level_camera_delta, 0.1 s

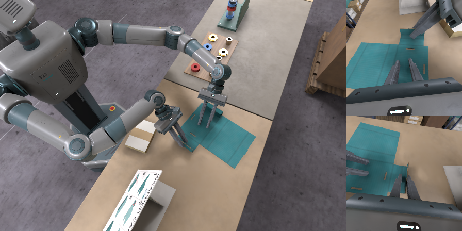R 6 948 360, 44 79 -43, -62 -8 -78, 18. L 110 956 457, -28 72 -63, -91 0 40, 32. Base. Camera 1855, -4 88 47, 100 4 0

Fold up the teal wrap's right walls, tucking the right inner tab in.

R503496502500500501499 L500518500503500499501 B500500500
